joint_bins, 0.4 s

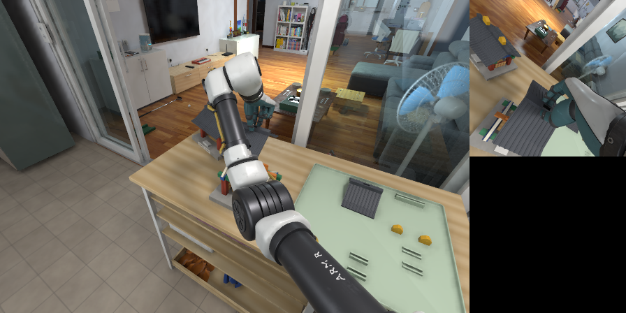R joints 69 -6 59 -31 -99 39, 666 -255 290, 0 0 -100, 68 -73 0, 11, tips 15 35 124, 23 60 125, 6 60 125, -10 42 56, -22 42 51. Torso joints 354. Base. Camera 94 -27 630, 77 -22 -60, -27 -96 1

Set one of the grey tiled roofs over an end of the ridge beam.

116 112 120 116 141 145 0 128 128 128 128 128 128 128 128 128 128 128 128 128 128 128 128 128 128 128
